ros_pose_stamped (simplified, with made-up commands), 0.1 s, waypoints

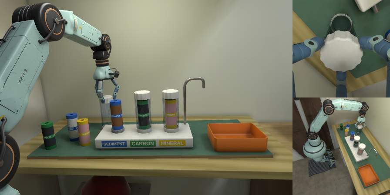R 553 -134 169, 1 0 -100, -37 93 0, 58, tips 0 -37 146, 32 19 146, -32 19 146. Base. Camera -383 -359 385, 97 4 -23, 2 -100 -6
pose: {position: {x: 0.5526, y: -0.1341, z: 0.1691}, orientation: {x: -0.191, y: 0.982, z: 0.001, w: 0.003}}
gripper: {position: 0.0582}
thumb: {thumb_x: 0.0000, thumb_y: -0.0371, thumb_z: 0.1461}
index: {index_x: 0.0323, index_y: 0.0186, index_z: 0.1464}
middle: {middle_x: -0.0318, middle_y: 0.0187, middle_z: 0.1465}
base: {forward: 0.0000, left: 0.0000, turn_left: 0.000}

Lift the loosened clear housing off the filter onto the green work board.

pose: {position: {x: 0.5497, y: -0.1356, z: 0.2035}, orientation: {x: -0.196, y: 0.981, z: 0.003, w: 0.001}}
gripper: {position: 0.0820}
thumb: {thumb_x: 0.0000, thumb_y: -0.0481, thumb_z: 0.1461}
index: {index_x: 0.0424, index_y: 0.0243, index_z: 0.1463}
middle: {middle_x: -0.0418, middle_y: 0.0242, middle_z: 0.1465}
